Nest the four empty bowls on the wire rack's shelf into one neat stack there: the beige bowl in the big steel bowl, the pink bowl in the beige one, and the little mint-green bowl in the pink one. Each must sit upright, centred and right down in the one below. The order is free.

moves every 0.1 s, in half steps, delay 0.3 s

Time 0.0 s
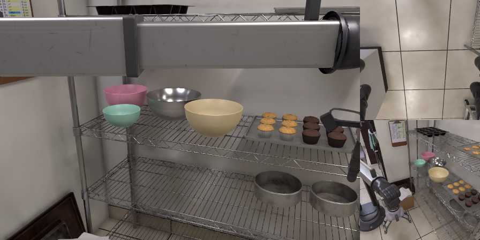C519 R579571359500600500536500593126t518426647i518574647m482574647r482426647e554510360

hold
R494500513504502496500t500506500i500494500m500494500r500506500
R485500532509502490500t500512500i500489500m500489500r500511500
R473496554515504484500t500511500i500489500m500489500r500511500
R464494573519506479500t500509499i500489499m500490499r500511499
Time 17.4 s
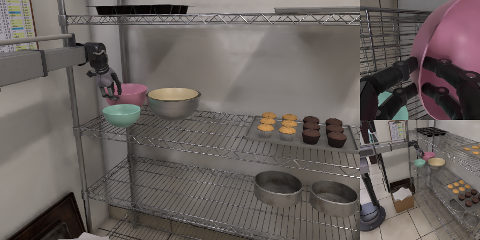C519 R426587591516586548528450582000t519493647i518509647m482508647r482492646e408534538

R500482500i500480490e500482500
R500466500e499468499
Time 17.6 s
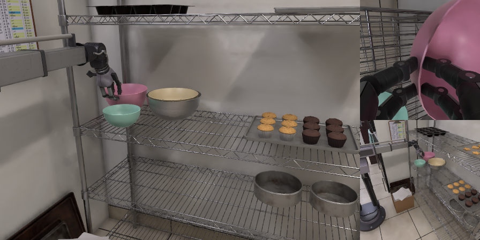C519 R426587591516587548528450582000t519494646i518509647m482507646r482493646e408534538

R500454500e500458497
R500454500e499456499
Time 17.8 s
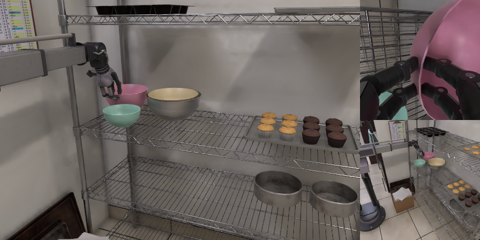C519 R426586591516587548528450582000t519494647i518509647m482508647r482493646e408532538

R499464499e499466499
hold
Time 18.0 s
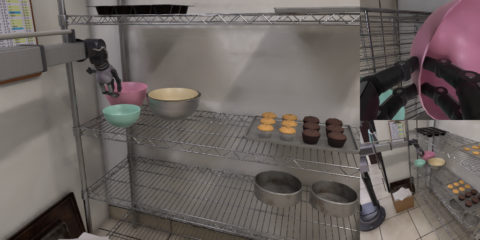C519 R426581591516587548528450582000t519495646i518509647m482508647r482493646e408528538

hold
hold
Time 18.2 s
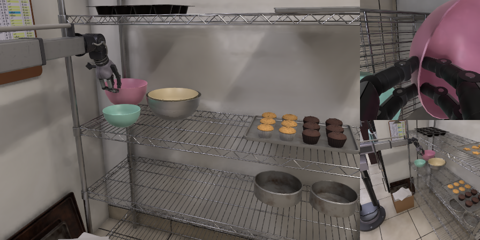C519 R426577591516587548528450582000t520495646i518509647m482508647r482493645e408523538

R511490494510502495500
R522476488519504491500
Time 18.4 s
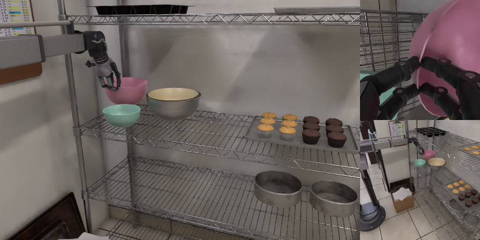C519 R425576591516587547528450582000t520495646i518509647m482508647r482493645e408523538

R534464480526506486500t498511494m500480489
R546454477532506483500
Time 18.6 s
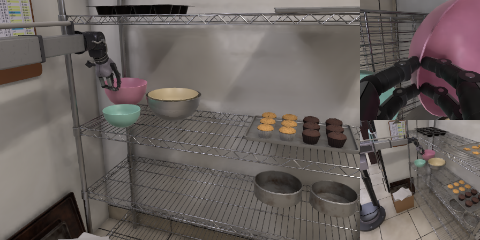C519 R426576591517585549528448581000t520495646i518509647m482508647r482493645e408523536

R559450470533508481500
R572450462530510484500
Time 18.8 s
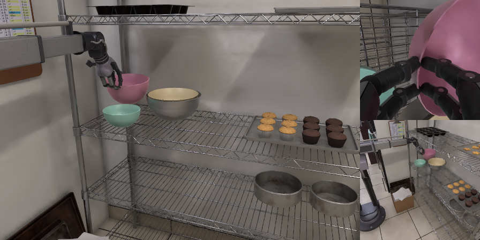C519 R430572589522580557527439575000t520495646i518509647m482508647r482493645e408523530

R583460456525512490500
R592470452518512495500
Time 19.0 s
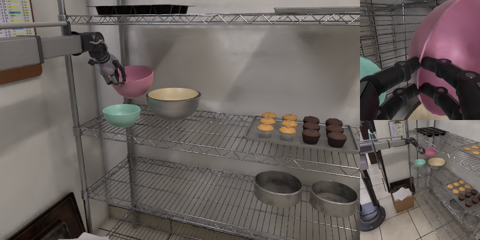C519 R436567586528571565524429566000t519495646i518509647m482508647r482493645e410523523

R598486451508512497500
R597502453499512501500
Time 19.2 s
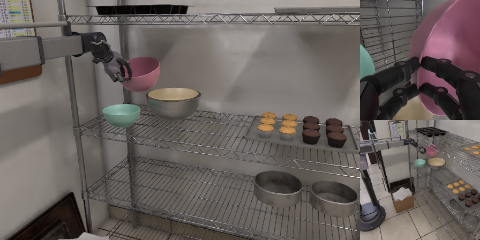C519 R445562582533563570524423559000t519495646i518509647m482508647r482493645e415523516

R591520456490512508500t499511495i501479489m501480489
R587534460482512514500
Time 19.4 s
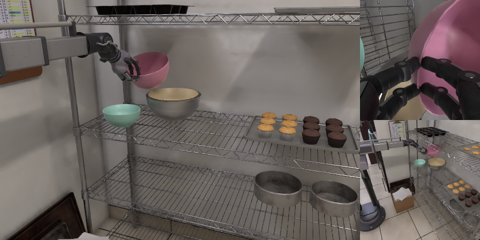C519 R456561576537561570526421555000t519495646i518509647m482508647r482493645e422523511

R565542473477508514500
R546542482474506514500
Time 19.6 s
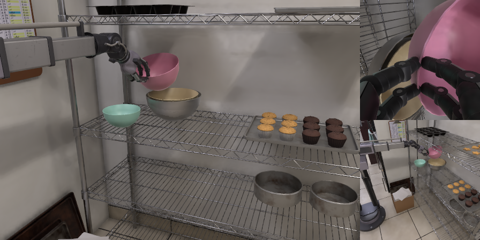C519 R467563571538564567531423556000t519495646i518509647m482508647r482493645e431523509

R526532489479506511500
R514520494485504508500
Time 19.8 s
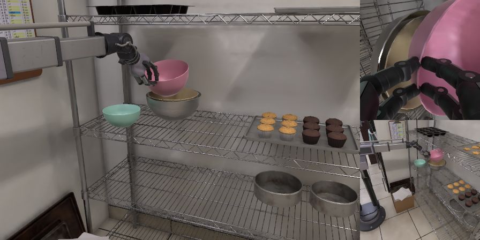C519 R474567568536572560537430562000t519495646i518509647m482508647r482493645e439523510

R504510498
hold
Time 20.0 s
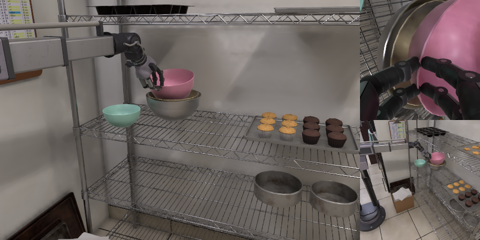C519 R477571567534578552541437566000t519495646i518509647m482508647r482493645e443523513

hold
hold
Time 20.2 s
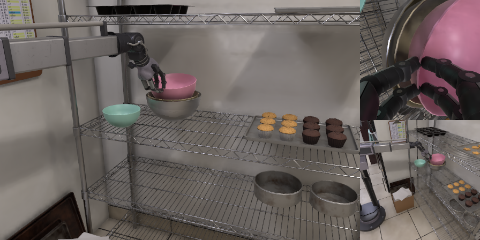C519 R478573566533580550542440568000t519495646i518509647m482508647r482493645e444523515

R500506500496500502500t499510496i501480490m501481490r501514494
R499512501490500505500t499509496i501480490m501482491r501513494
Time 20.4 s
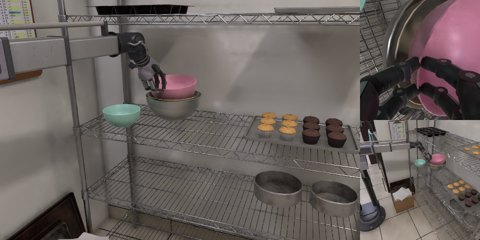C519 R478573566533580549542441568000t519495646i518509647m482508647r482493645e444523515

R499518501485500508500i501481490m501483491r501512494
R499520501483502509500t499508497i501482491m501483492r501512495
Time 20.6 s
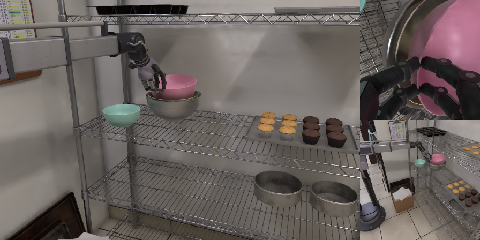C519 R478573566533581548543442569000t519495646i518509647m482508647r482493645e445523515

R500518503483502509500i501482491m501483492r501511495
R500514503486500509500i501482491m501484492r501511496
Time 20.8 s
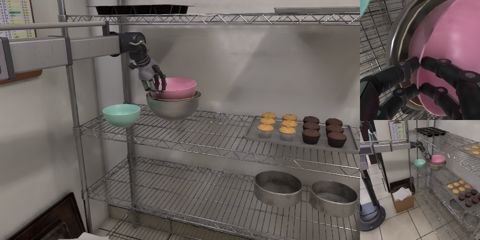C519 R478575566530585544544447572000t519494646i518509647m482508647r482493645e446523518

R501510501490500508500i501482491m501484491r501511495
R500506500494500503500i501482491m501484492r501511495
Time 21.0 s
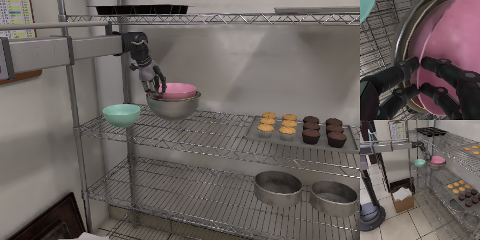C519 R477578566528588538547453575000t519494647i518509647m482508647r482493646e447523522

R500504500497500500500
hold
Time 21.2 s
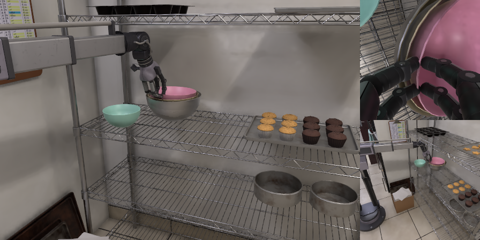C519 R478579566525591534548458577000t519494647i518509647m482507647r482493646e449523524

Ri501483491m501485492r501511495
Ri501483491m501485492r501511495
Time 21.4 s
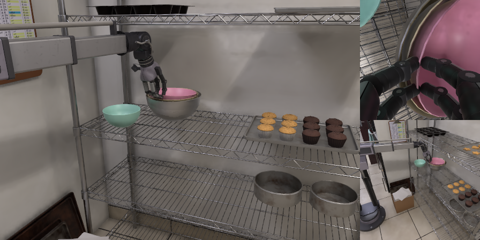C519 R478579566525591533548459577000t519494647i518509647m482507647r482493646e449523525

R500500500500500500500t499506498i501487494m501488495r501508497
Rt500502499i500495498m500496498r500503499
Rt500499500i500501500m500501500r500499500
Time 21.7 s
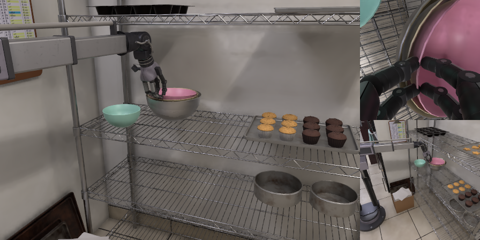C519 R478579566524591533548459578000t519494647i518509647m482508647r482493646e449523525

R499500499t500499500i500501500m500501500
Rt500498500i500502500m500502500r500498500
R499498499t500497500r500497500
R499496499504500498500t499493500i500505499m500505499r500493500
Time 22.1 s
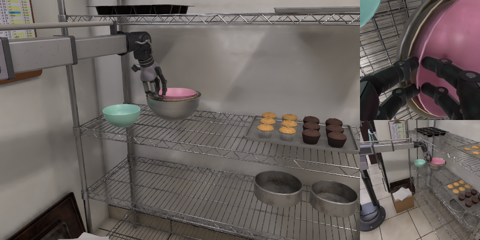C519 R478579566524591533548459578002t520493647i518511648m482509648r482492646e449523525

R497488497511500494500t499489499i500508498m500508499r500490500
R498480496519500488500t499491500i500506499r500493501
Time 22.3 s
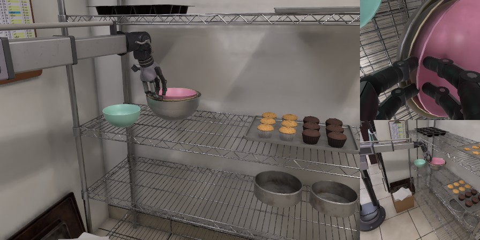C519 R477579566524591533548459578004t520492647i518512648m482510648r482490646e449523525

R498472496523500483500
R500468497525498485500t500499500
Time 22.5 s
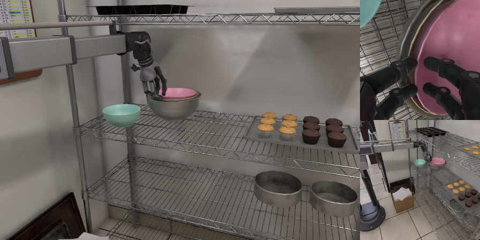C519 R477578566526590536547456576013t519486647i518515647m482513647r482486646e448523523

R500470503522498485500
R505474507516500488500
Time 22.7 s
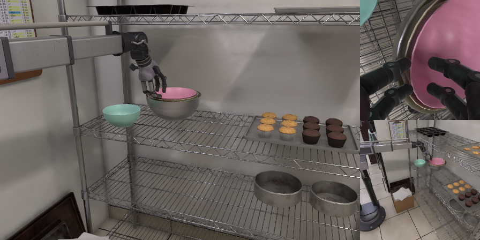C519 R477575566531585543545447572021t518482647i518518647m482517647r482482646e445523518

R503486506511500494500
hold
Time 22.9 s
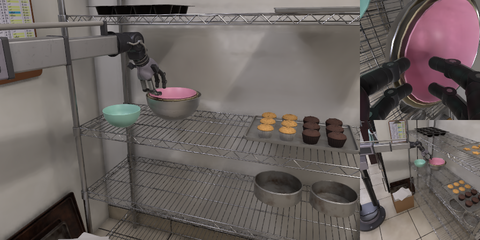C519 R477572566535579550541439567021t519482646i518518647m482518647r482482647e443523514

hold
hold
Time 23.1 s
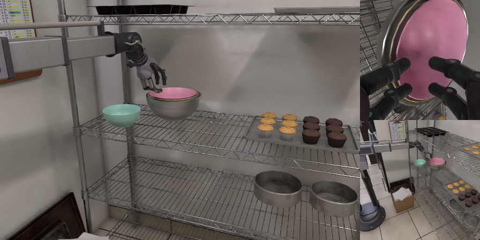C519 R478570567537576554539435565021t519482646i518518647m482518647r482482647e442523513

R492498500503506506500t500494500i500506500m500506500r500494500
R483498501509514511500t500489500i500511500m500512500r500488500
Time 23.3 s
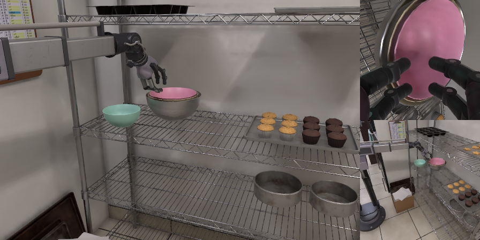C519 R478570567537575554539434564021t519482646i518518647m482518647r482482647e442523512

R474498498513520515500t500484500i500516500m500516500r500484500
R469498499515524519500t500482500i500518500m500518500r500482500
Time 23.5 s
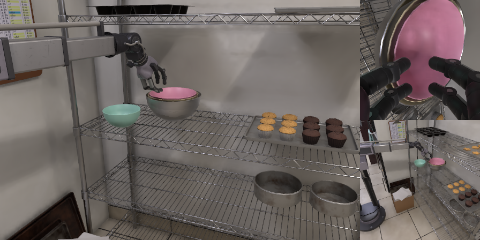C519 R477570567537575554541434563023t519481646i518519647m482519647r482481647e441523512

R467498497517524520500t500486500i500515500m500515500r500485500
R466498499515524522500t500491500i500510500
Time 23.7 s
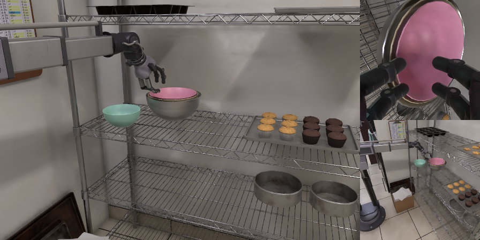C519 R475569567537575555549434557040t519472646i518528647m482528647r482472647e439523512

R466498499515524522500
R466496499515524522500
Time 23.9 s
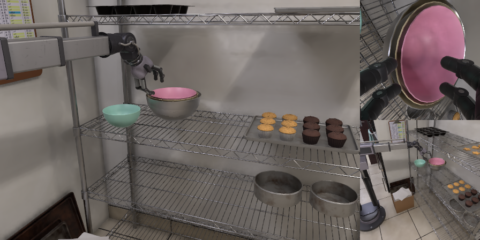C519 R471569567536574556559435548061t519461646i518538647m482538647r482462647e436523511

R467496497515524522500
R467496497517524523500
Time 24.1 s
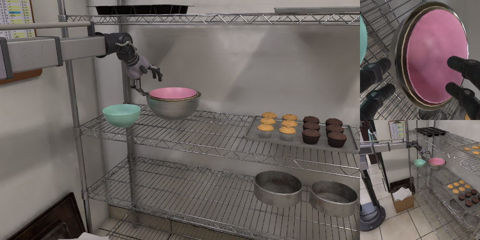C519 R467569567535574557569438538068t519457646i518542647m482542647r482458647e433523510

R466498499515524522500
R466498499515524522500
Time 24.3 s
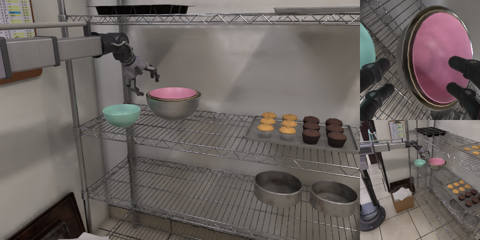C519 R464568566534574558577442528069t519457646i518542647m482542647r482458647e430523509

R467496500515524522500
R469496499515524522500
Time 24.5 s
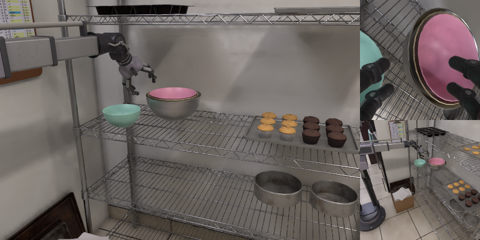C519 R460568566533573559584448517069t519457646i518542647m482542647r482458647e427523508

R467498497515524522500
R467498497515522522500
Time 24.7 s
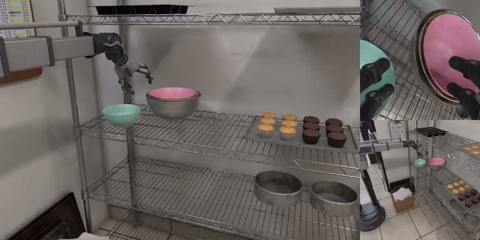C519 R456568566533572561589454507069t519457646i518543647m482542647r482458647e424523507

R466496499517522523500
R466496499515524525500
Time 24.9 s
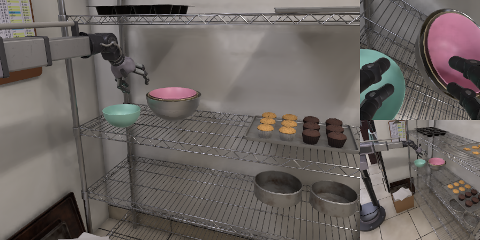C519 R453567566532572561592462496069t519457646i518543647m482542647r482458647e422523506

R467496497514524523500
R469496499514522523500
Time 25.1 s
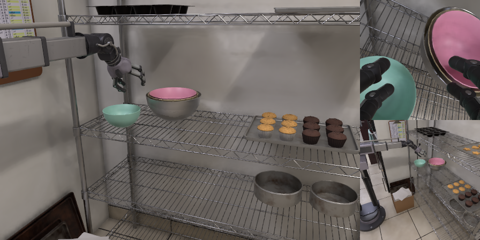C519 R449567566531571563595471486069t519457646i518543647m482542647r482458647e419523504

R469496499514520523500
R472496499511518521500
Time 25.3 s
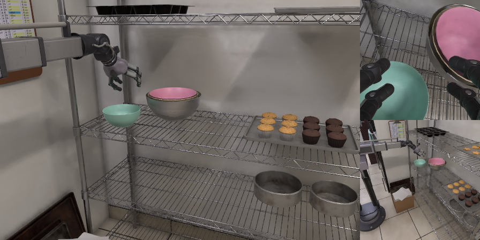C519 R446567565531570564595480476069t519457646i518543647m482542647r482458647e416523503

R479498500508514515500
R487498499506510511500
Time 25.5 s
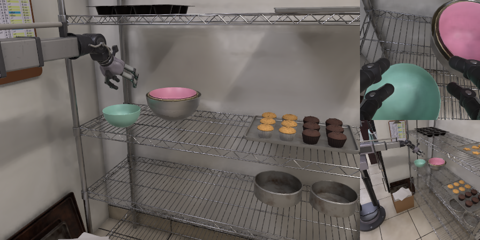C519 R442566565530569565594490467069t519457646i518543647m482542647r482458647e413523502

R494500500
R497500500
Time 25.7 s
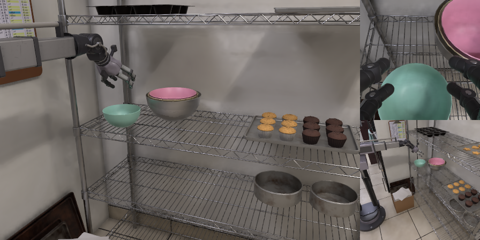C519 R440566565529569566592497462069t519457646i518543647m482542647r482458647e411523502

hold
hold
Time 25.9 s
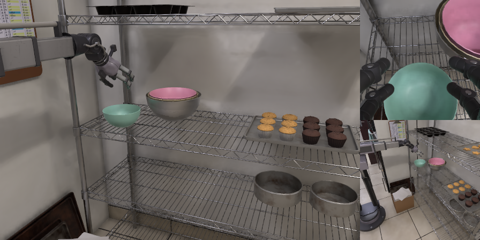C519 R439566565529569566592500460069t519457646i518543647m482542647r482458647e411523502

R500502500
R500510500e500510500
R500524500e500524500
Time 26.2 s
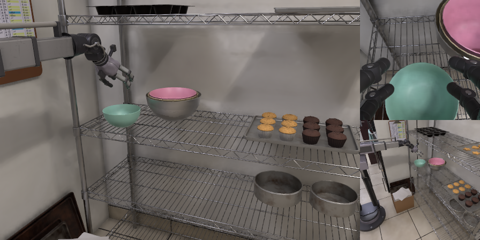C519 R439566565529569566592500460069t519457646i518543647m482542647r482458647e411523502

R500540500e501536501
R500552500e502544504
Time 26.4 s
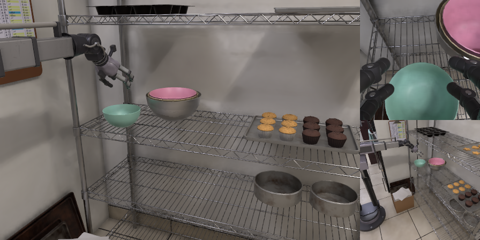C519 R439566565529569566592500460069t519457646i518543647m482542647r482458647e411524502

R500558500e503546506
R500556500e502544504
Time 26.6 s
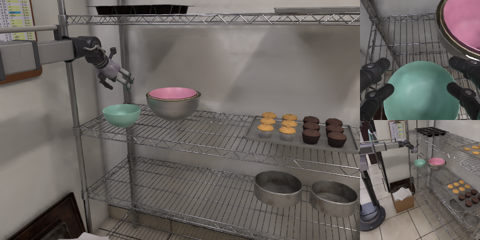C519 R439570565529569566592500460069t519457646i518543647m482542647r482458647e411528502

R500552500e501544501
R500550500e500544500
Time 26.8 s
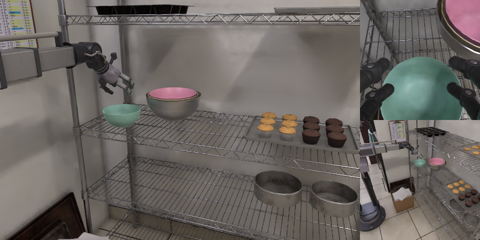C519 R439576565529570565592500460069t519457646i518543647m482542647r482458647e411533502

R500544500e500544497
R500530500e497536494
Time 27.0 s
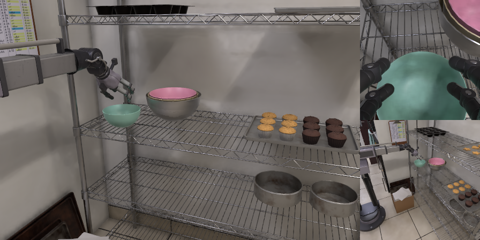C519 R439581565528570565592500460069t519457646i518543647m482542647r482458647e411538502

hold
hold
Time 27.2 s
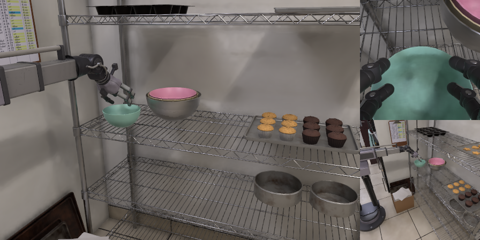C519 R439586565529570566592500460069t519457646i518543647m482542647r482458647e411543502

hold
hold
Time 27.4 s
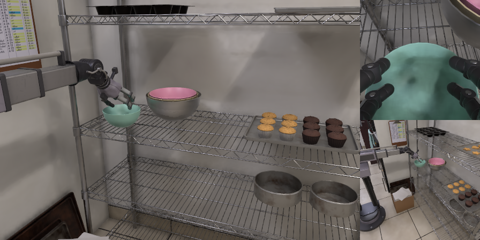C519 R439588565529569566592500460069t519457646i518543647m482542647r482458647e411545502

R501508501496500502500
R503516503490502505500t500497500i500503500m500503500r500497500
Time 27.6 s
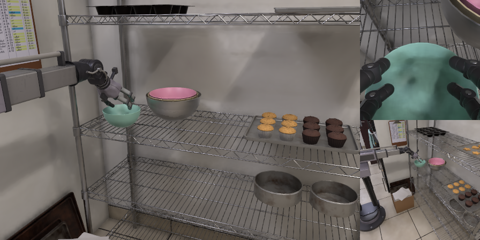C519 R439587565529569566592500460069t519457646i518543647m482542647r482458647e411545502

R503522503486502506500t500492500i500509500m500509500r500491500
R500524503485500508500t500487500i500514500m500514500r500486500
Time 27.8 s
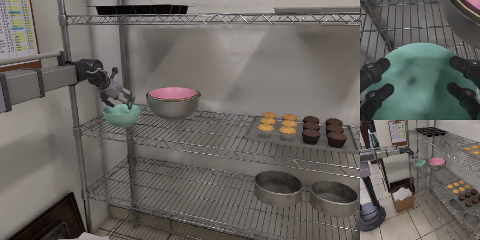C519 R439588565529570565592500460069t519457646i518543647m482542647r482458647e411545502

R500524503482500508500t500485500i500515500m500515500r500485500
R501524501482500508500t500490500
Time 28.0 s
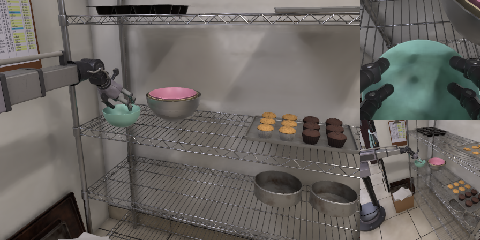C519 R439590565528574562591500459075t519454647i518545647m482545647r482455647e412545505

R501520501485500508500
R501516501487500505500
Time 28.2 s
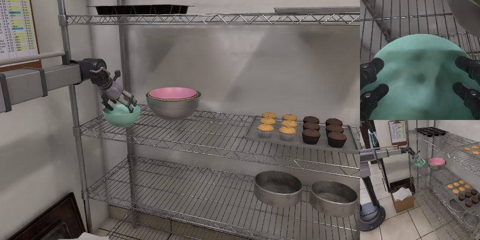C519 R439593566525578557591500459094t519445647i518555647m482555647r482445647e413545508

R500512503489500503500t500499500
R500510503492500503500m500502499r500498499
